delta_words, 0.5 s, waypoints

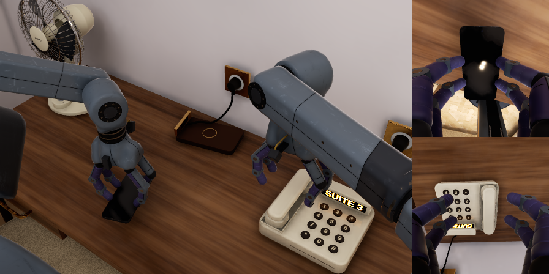R 152 682 648, 0 100 0, -81 0 59, 89, tips 22 -54 176, 22 54 176, -22 55 176, -22 -54 176. L -225 783 730, 0 100 0, 96 0 -29, 51, tips 22 34 175, 22 -36 176, -22 -36 176, -22 38 176. Camera 874, -3 65 76, 100 4 0

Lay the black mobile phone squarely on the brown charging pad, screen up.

R right 0 open 1t500500500i500500500m500500500r500500500 L left 23 up 11 away 25 ccw 6 close 15t500472490i500543483m500543483r500456483
